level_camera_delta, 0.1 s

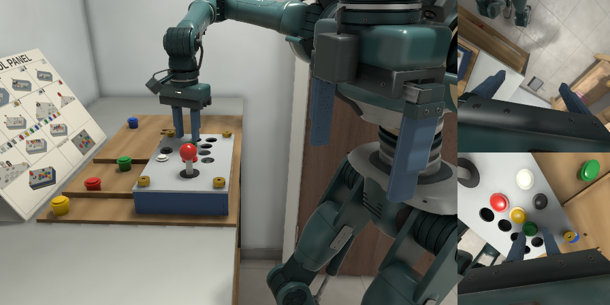R -101 307 769, 0 100 0, -89 0 45, 34. L 119 146 302, 0 100 0, 32 0 -95, 110. Base. Camera 401, -1 42 91, 100 1 0

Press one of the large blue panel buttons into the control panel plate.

R482489531500497500500 L500500501
